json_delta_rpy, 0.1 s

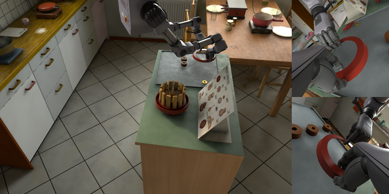R 556 -76 865, 3 7 -100, 10 99 7, 15, tips 14 31 123, 22 60 125, 5 62 125, -13 72 121, -30 58 110. L 563 83 863, 0 -10 -99, -17 98 -10, 5, tips 13 -31 124, 22 -59 126, 5 -45 63, -12 -42 56, -28 -39 51. Base. Camera -424 -1421 1929, 23 70 -67, 94 -33 -3

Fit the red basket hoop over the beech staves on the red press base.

{"right": {"grip": 0.00}, "left": {"grip": 0.00}}
